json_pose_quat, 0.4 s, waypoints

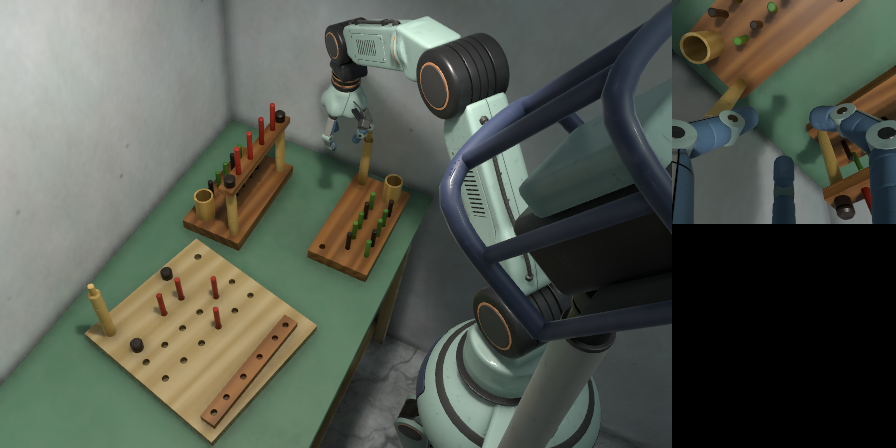R 448 -336 252, -1 -2 -100, 94 35 -2, 46, tips 0 -31 146, 27 16 146, -27 15 146. Camera 98 601 1207, 21 -58 -78, -90 -42 7
{"arm": {"position": [0.448, -0.336, 0.252], "rotation": [0.004, 0.572, 0.820, -0.012], "gripper": 0.046, "thumb": [0.000, -0.031, 0.146], "index": [0.027, 0.016, 0.146], "middle": [-0.027, 0.015, 0.146]}}

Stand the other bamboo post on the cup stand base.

{"arm": {"position": [0.506, -0.193, 0.254], "rotation": [0.013, 0.564, 0.826, 0.016], "gripper": 0.047, "index": [0.026, 0.016, 0.146]}}
